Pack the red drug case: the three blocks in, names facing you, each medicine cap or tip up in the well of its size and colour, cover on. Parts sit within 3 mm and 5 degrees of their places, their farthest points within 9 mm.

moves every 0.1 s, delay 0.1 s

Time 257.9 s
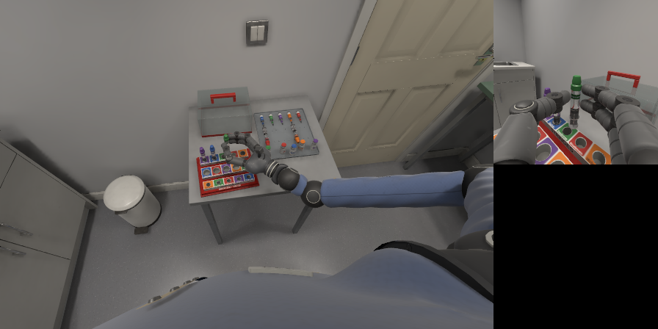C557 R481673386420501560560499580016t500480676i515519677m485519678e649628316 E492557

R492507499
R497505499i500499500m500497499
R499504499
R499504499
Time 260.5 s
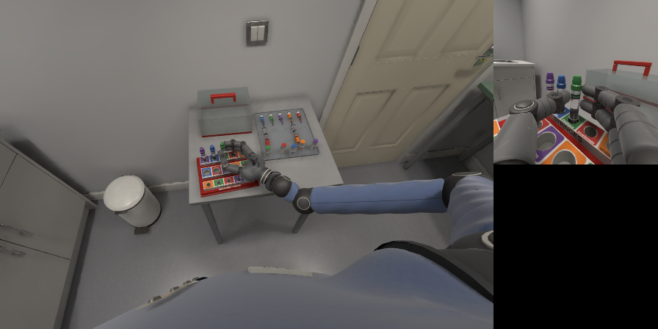C557 R478684386420501560560498580017t500480676i515520678m485519678e642636315 E492557

R499502499e499500502
R499500499e499500501
Re500499500
hold
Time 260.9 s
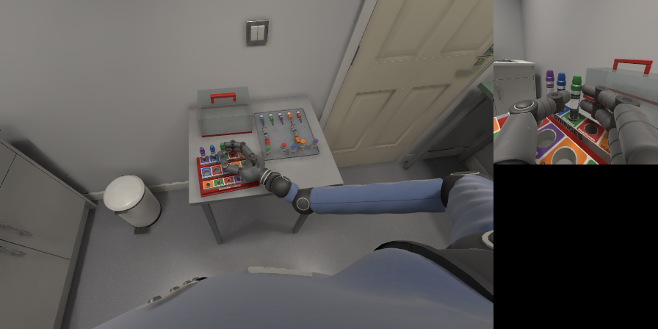C557 R477686386420500560560498580017t500480676i515520678m485519678e642636315 E492557

Rt500502500i500499500m500498499
Rt500501500m500499500
R499500499t500499500i500501500m500501500
Rt500498500i500502500m500503500
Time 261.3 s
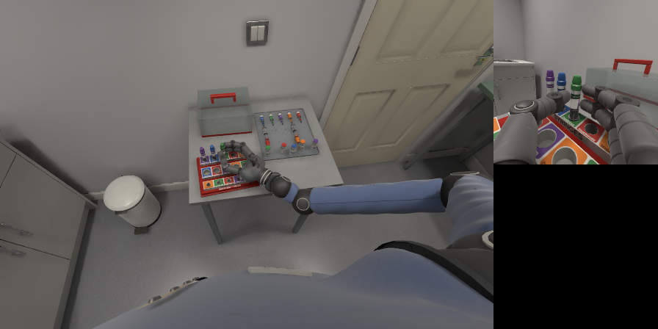C557 R477686386420501560560498580017t500479676i515520678m485519678e642636316 E492557

Ri500503500
Ri500502500
R500498499t500499500m500502500
R503497497t500498500
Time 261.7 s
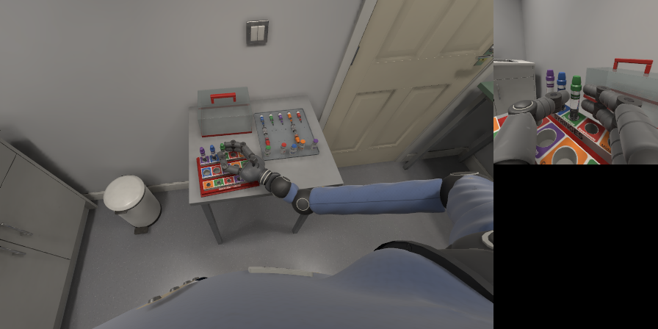C557 R477686386420501560560498580021t500478676i515522678m485521678e641637315 E492557

R507496495501500499500
R516493495503500494500i500501500
R524490497505500487500
R525490504507498478500e529459508
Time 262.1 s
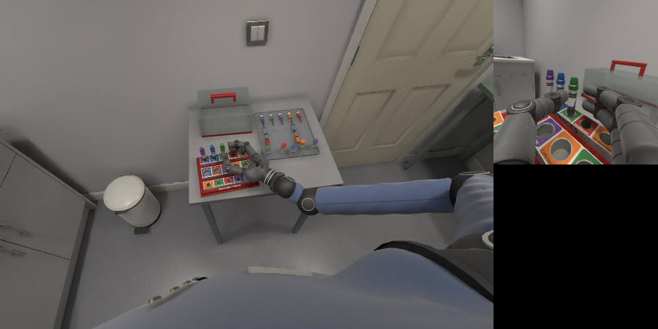C557 R483684385421504561560492579024t500476676i515523678m485523678e645634314 E492557

R520492509510496471500e524454516
R515494512511494467500e520452520
R513495512510492466500
R512495512510489466500
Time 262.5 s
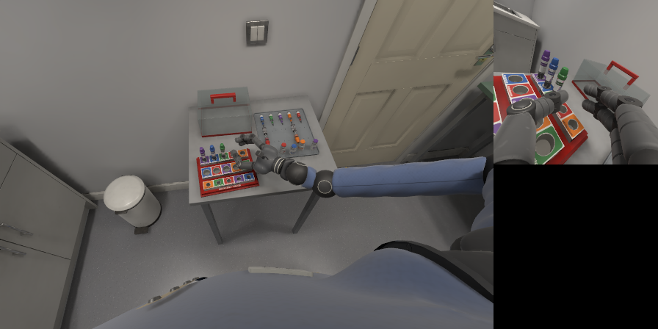C557 R490682388423524559549462579024t500476676i515523678m485523678e654617319 E492557

R513495512509487466500
R514496512508485467500e502456526
R513497512507483468500e497457529
R513498513506481468500e491460532
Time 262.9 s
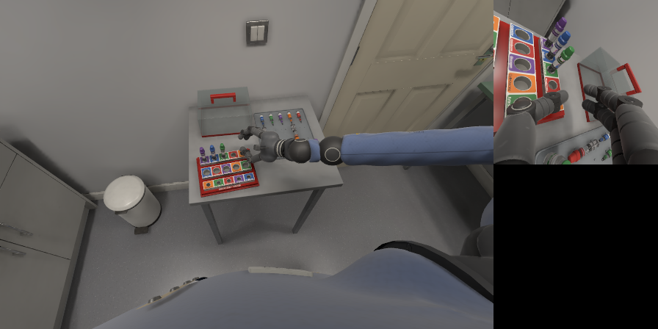C557 R497682394433555551503434575025t500476676i515523678m485523678e658600328 E492557

R513498513505480469500e484462535
R512499513504479470500e480464537
R512499513502477471500e473465539
R512499513500475472500e468466540
